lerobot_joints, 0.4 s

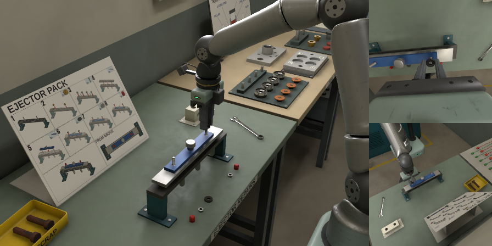R joints 43 25 35 103 -17 58 -1, 516 -132 158, -1 0 -100, 0 -100 0, 23. Torso joints 516. Camera 11 841 795, 44 -74 -50, -86 -52 1
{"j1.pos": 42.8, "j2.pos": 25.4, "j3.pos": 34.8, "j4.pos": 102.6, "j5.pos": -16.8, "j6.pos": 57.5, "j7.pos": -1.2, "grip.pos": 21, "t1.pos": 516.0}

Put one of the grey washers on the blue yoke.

{"j1.pos": 42.2, "j2.pos": 26.6, "j3.pos": 34.1, "j4.pos": 103.6, "j5.pos": -17.7, "j6.pos": 55.6, "j7.pos": -0.5, "grip.pos": 0, "t1.pos": 516.0}
